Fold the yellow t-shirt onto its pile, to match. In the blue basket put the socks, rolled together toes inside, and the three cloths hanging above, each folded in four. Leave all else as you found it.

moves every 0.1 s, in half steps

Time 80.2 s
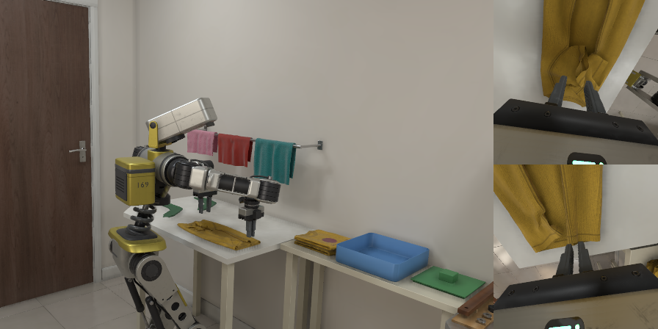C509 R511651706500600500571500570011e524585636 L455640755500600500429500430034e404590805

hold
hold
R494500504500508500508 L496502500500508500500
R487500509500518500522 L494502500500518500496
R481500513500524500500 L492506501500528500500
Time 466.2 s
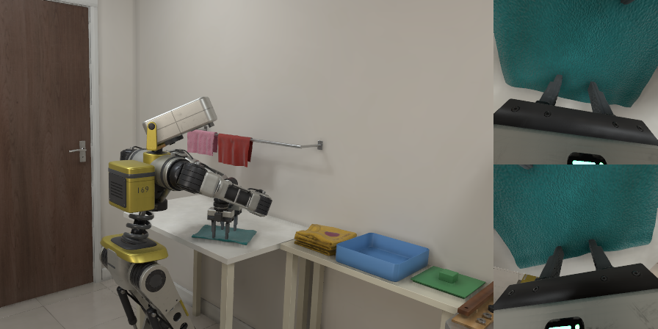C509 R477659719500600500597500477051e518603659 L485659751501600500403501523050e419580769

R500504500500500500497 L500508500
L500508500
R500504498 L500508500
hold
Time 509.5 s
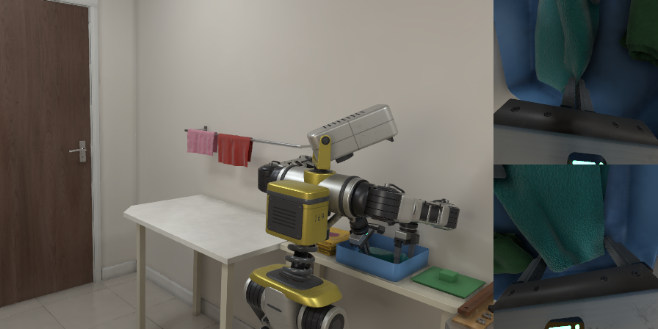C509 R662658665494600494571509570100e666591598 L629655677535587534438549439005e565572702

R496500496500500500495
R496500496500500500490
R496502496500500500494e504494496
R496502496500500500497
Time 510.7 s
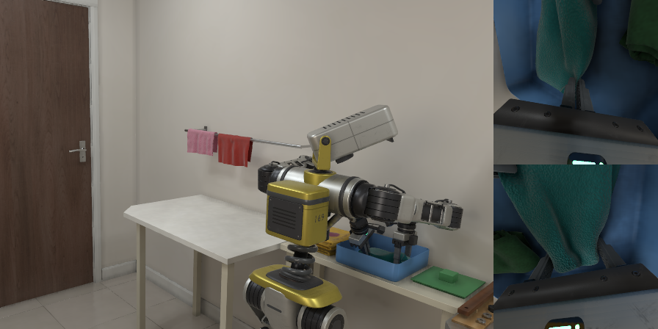C509 R660658663494600494571509570075e668590595 L629655677535587534438549439005e565572702

hold
hold
R496500496500500500509
R494498494500500500518
R493498491
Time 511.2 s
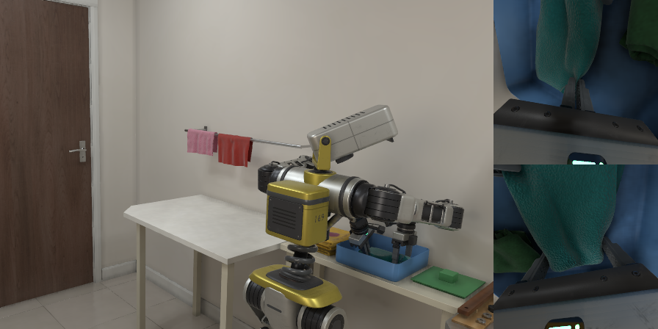C509 R659658662494600494571509570093e668590595 L629655677535587534438549439005e565572702

R492498493500500500506
R492500493
R494500496
hold
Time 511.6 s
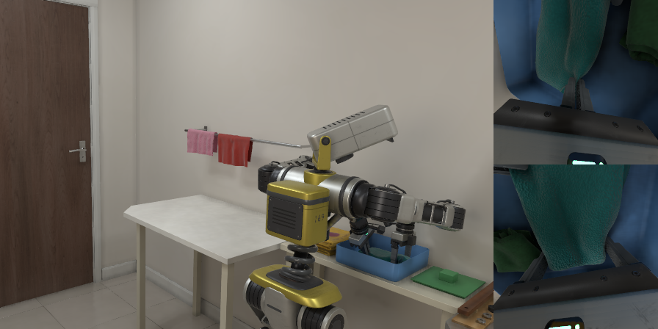C509 R657658661494600494571509570099e669590593 L629655677535587534438549439005e565572702

R500498500
R500492500500500498500
R500486500502500496497
R500482498504500494500
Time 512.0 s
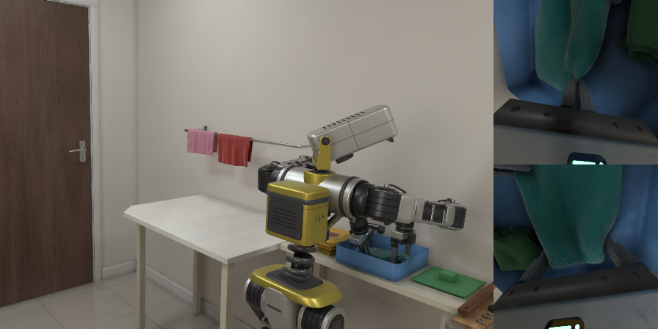C509 R657656660496600495571507570096e669589593 L629655677535587534438549439005e565572702

R498482498506500494500
hold
R500496500
hold
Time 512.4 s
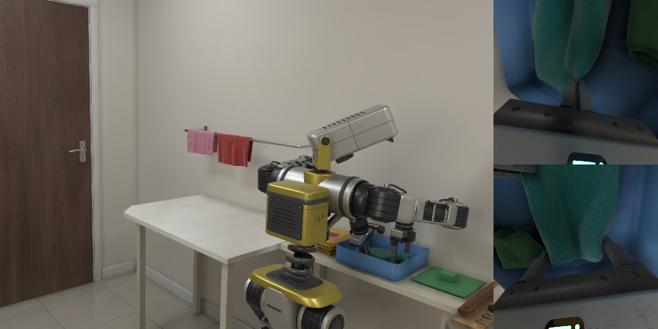C509 R657654660498600498571503570096e671588591 L629655677535587534438549439005e565572702

hold
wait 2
R500496502
R502492504500500500492
R505490508
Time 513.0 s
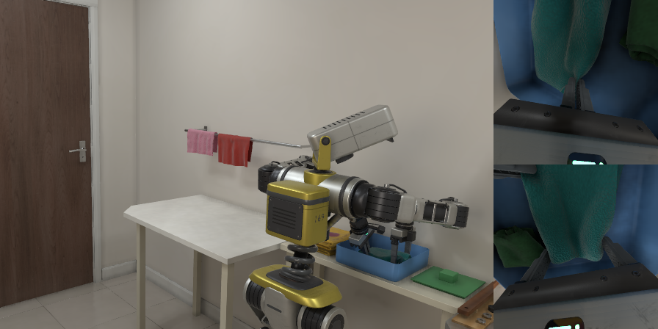C509 R657653661498600497571503570088e671588592 L629655677535587534438549439005e565572702

R509492509500500500495
R511496511
R511500511500500500493
R511500511
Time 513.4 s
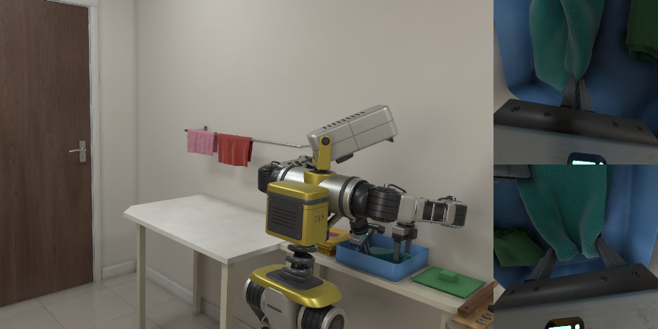C509 R660652663498600497571504570076e670587593 L629655677535587534438549439005e565572702

R511500511500500500497
R509500511
R507500509
hold
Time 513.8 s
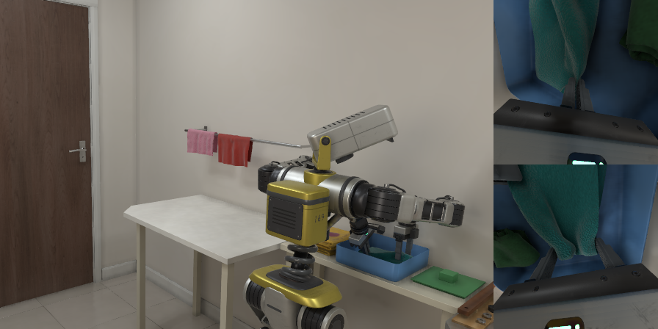C509 R662652665497600497571504570073e669587595 L629655677535587534438549439005e565572702

hold
hold
R493502491498500502506
R483504481496500506511
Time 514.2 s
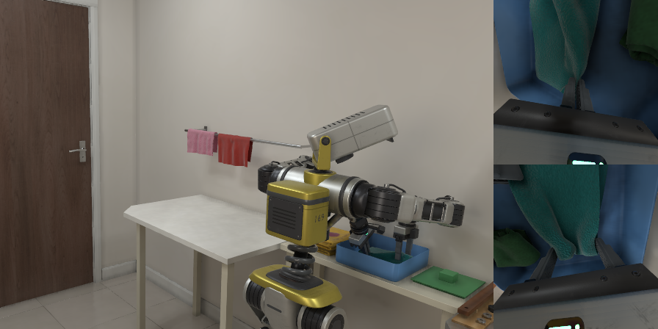C509 R661652664496600496571505570073e669587595 L629655677535587534438549439005e565572702

R480508476493500508500
R479512480494500506513
R483516485494500506500
R491516489493500508500
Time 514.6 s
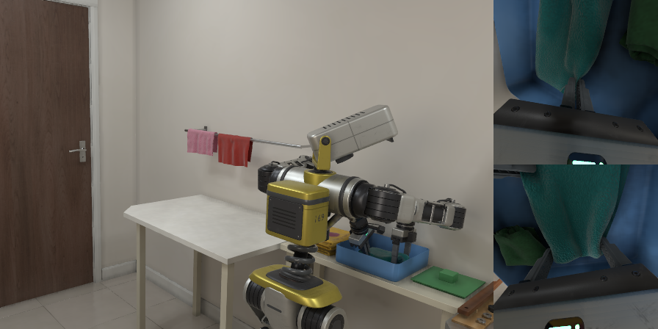C509 R657655660492599492571512570086e669589593 L629655677535587534438549439005e565572702

R496514496494500506500e493504510
R498510500496500504500e495498510
R498506500
R500504500
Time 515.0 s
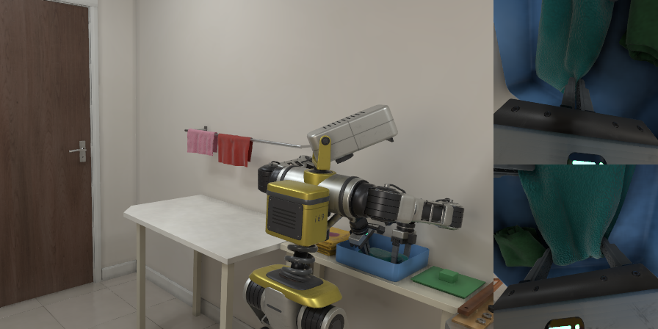C509 R657656660490599490570515569086e669590595 L629655677535587534438549439005e565572702

hold
hold
R502504502498498502506
R504506504498498502514
R506506504
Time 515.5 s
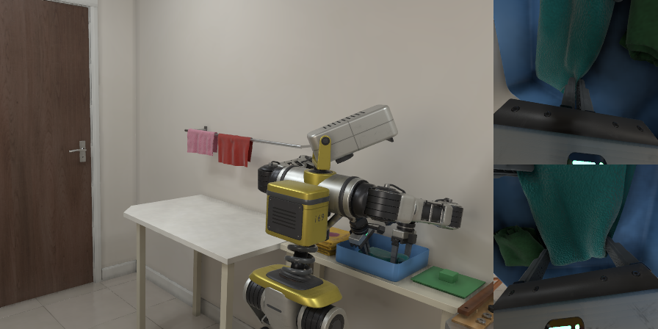C509 R657656660489599489570515570100e668590596 L629655677535587534438549439005e565572702

R506506504500500500508
R508506505
R508506507500500500503
R510506507
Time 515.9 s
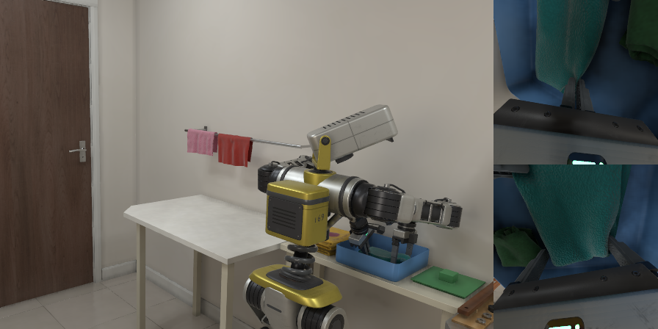C509 R658656662490599490570514570110e668590596 L629655677535587534438549439005e565572702

R511506509
R511504509
R510504507
hold
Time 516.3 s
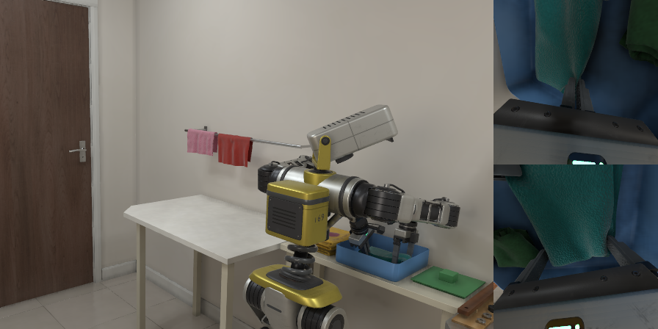C509 R660656663490599490570514570110e667590598 L629655677535587534438549439005e565572702

hold
R502506500
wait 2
L498498500500500502511
L494494498500500502521
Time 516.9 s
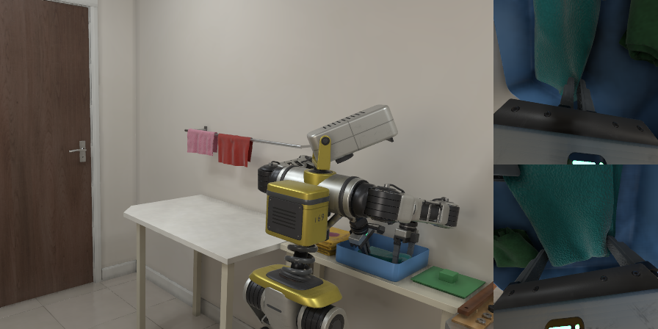C509 R660656664490599490570514570110e666590598 L629655677534587534438548439016e565572702

L494490496
L492490493500500500504
L489492489500500502500
L487492487498500504500
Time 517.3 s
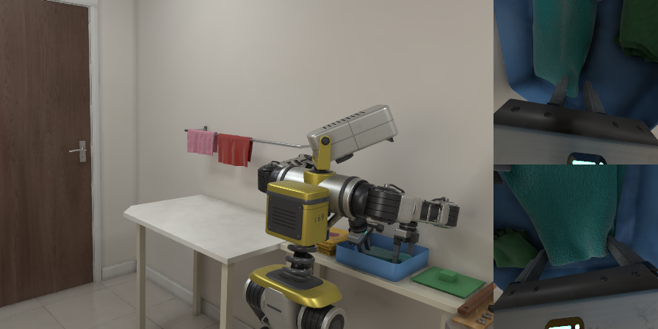C509 R660656664490599490570514570110e666590598 L627653676534588534437548439030e564571702

L489490487496500504500
L489486489494500506500
L492476493491500509500
L500466502487500513500
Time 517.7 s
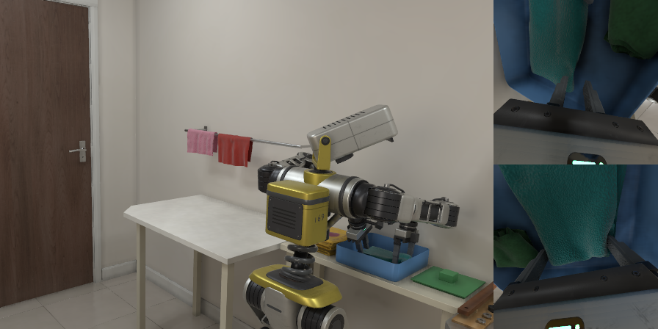C509 R660656664490599490570514570110e666590598 L625650673530591530435542437030e563568703

L515470519487500515500
L528480534487500513500
L531486542487500513500
L531486544487500513500e502494498
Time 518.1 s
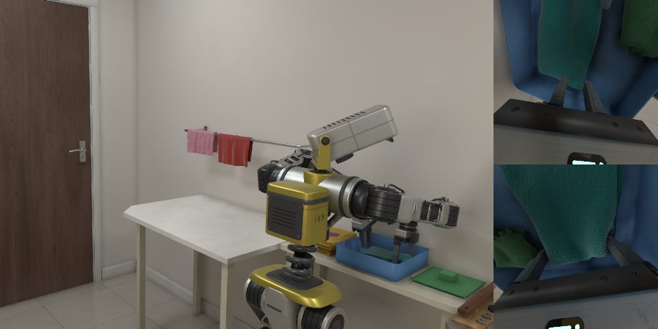C509 R660656664490599490570514570110e666590598 L629644679520596521432529433030e561566703

L531486544487500513500
L531484540487500513500
L518490525
L507498509
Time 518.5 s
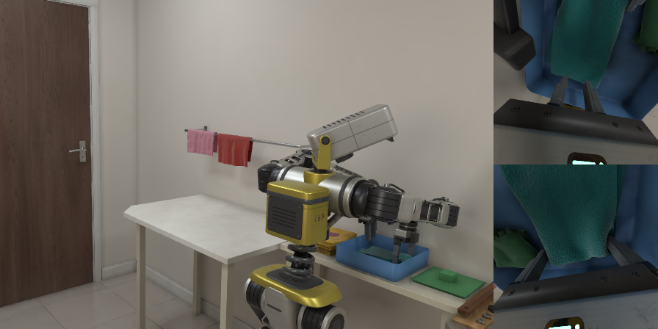C509 R660656664490599490570514570110e666589598 L635641687512598512430517431030e563566702

L502502502500500500500
hold
hold
R502504498502502498500 L498496502502500498500
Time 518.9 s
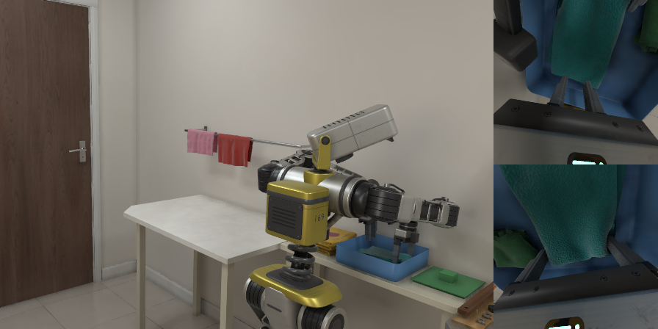C509 R660656664490599490570514570110e666589598 L635642687512599512430517431030e563566702

R502502500504502494500 L496492502502500498503
R506498502507502490500 L494486504504500496500
R508494505511502487500 L494482504504500494500
R506488502515500483500 L494480504504500494500
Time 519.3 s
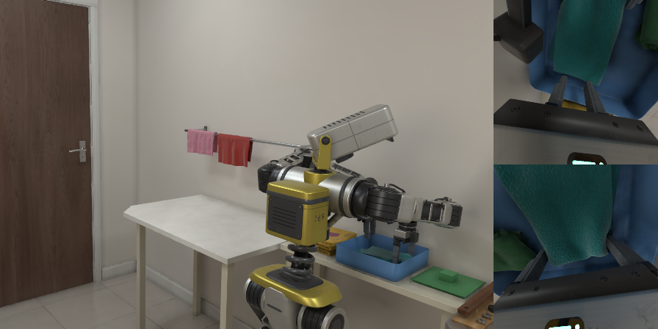C509 R661656664497600496572505570110e668589595 L634639688515598515430521431033e561564703

R500486500517500481500 L494482504504500496504
R494484496515500485500 L492482503504500496500
R491482491513500489500 L492482503504500494500
R491472491509500491500 L492480503504500494500
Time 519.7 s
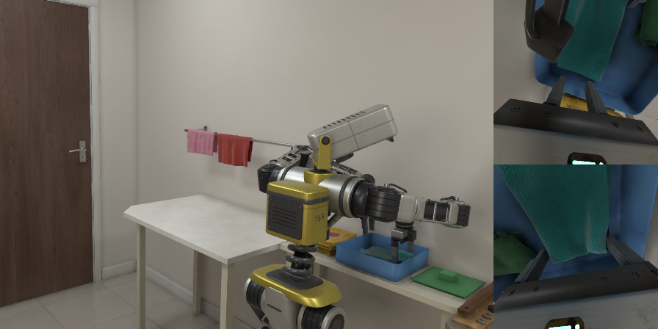C509 R661653663508599507571489569110e672587590 L632635689518597518431526432037e558562704

R492462493507500492483 L494482504504500494504
R497452492509500493500 L494482504504500496500
R499446488511500491472e514466477 L492482503504500496500
R501444486511500487500 L492482503504500496500e488482501
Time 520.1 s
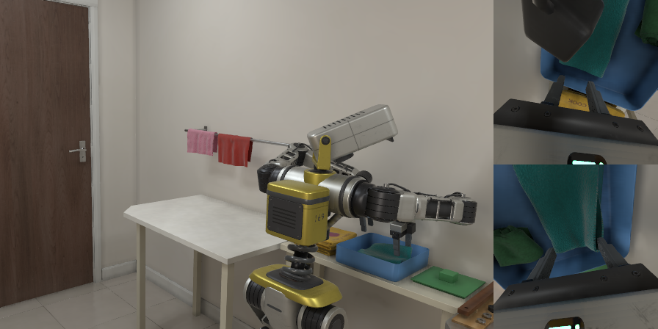C509 R660643661515598514570480568077e674581585 L631631689522595521432530433041e555559705

R501444488511500487483 L494484504504500496503
R501444486511500489500 L496488504504500496500
R501448488511500489500 L496492502
R501468492 L498496502502500498500
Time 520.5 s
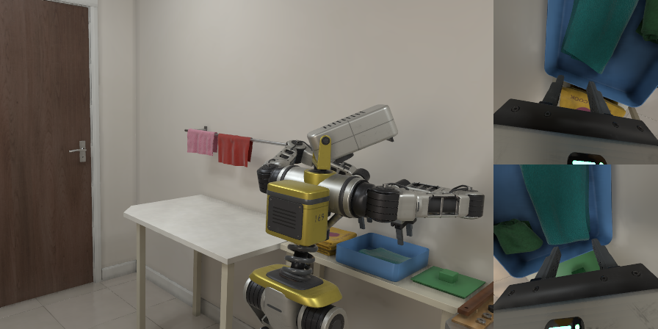C509 R660631659524595523568467566060e676576580 L629628690524594524433534434044e553557706

R500490498502500498500 L500498500
hold
hold
hold
hold
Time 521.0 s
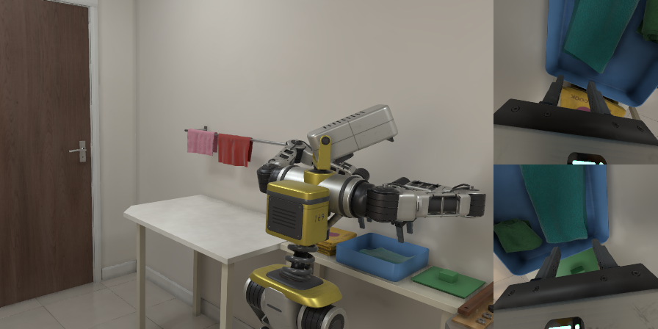C509 R660630658524594524567466566060e677575580 L629628690525594524433535434044e553557706

R502476500502500496500 L500476502502500496500
R504446500507500492496 L498448504507500492500
R504416498511500489500 L498418506511500489500
R504400498513500487496 L497402508513500487500e470452494
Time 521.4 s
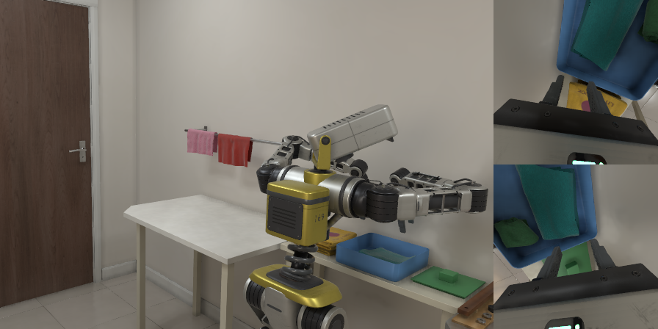C509 R660619658529592528565460564056e677571578 L629618691529591528435541436044e550552705

R506392500515500485500 L497394510513500487500e469448492
R506390500515500485500 L495394508513500487500e469452490
R506390498513500485500 L495392508515498485500e469456488
R506390498513500485495 L495394508515500485500e471460488
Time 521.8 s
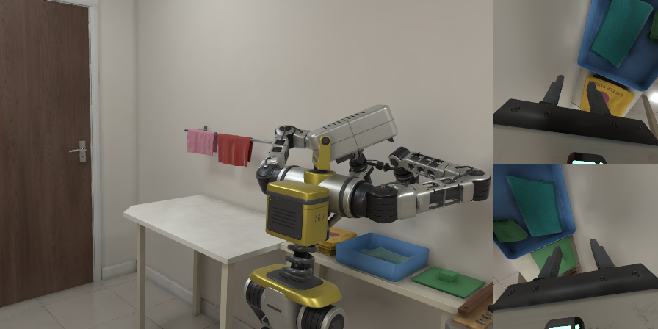C509 R662593658540583538559445559049e676560576 L628592692540583539441556442044e543542703

R506390500513500485500 L497392510515500485500e471462486
R506390500515500485500 L497392510513500485500e473462484
R506390500515498485500 L495392508513500485500
R506390498515500485496 L495392508515500487500
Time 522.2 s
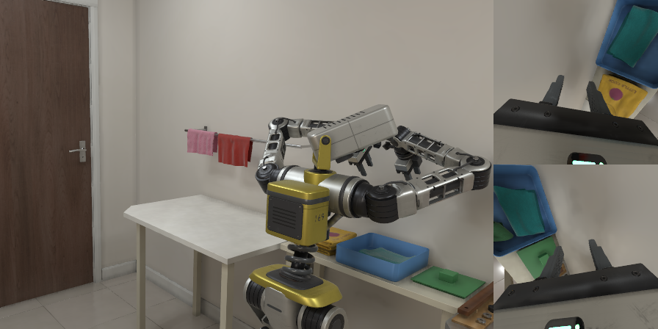C509 R663569658548574548552433552045e674550574 L627569694548574547447567448044e537534700

R504400498513500487500e484456493 L495402508513500487500
R504410500511500489500 L498412506511500489500
R502428500509500491500 L498428504511500491500
R502446500507500492500 L500448504509500493500
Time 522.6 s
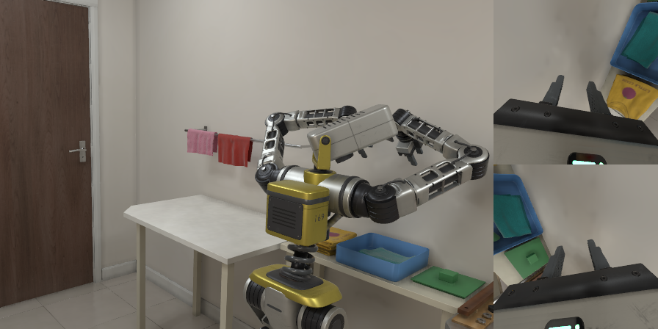C509 R663551658553566553547425547045e671543573 L627551695554566553453575454044e533529697

R502470500504500494500 L500472502
L500490502
hold
hold
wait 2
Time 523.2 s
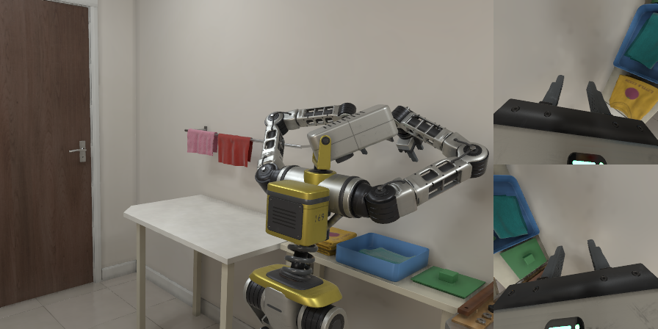C509 R664549658555564554546423546045e671541573 L627549696554565553454576455044e533528697

B498500496
B495500490
B492500484
B489500477
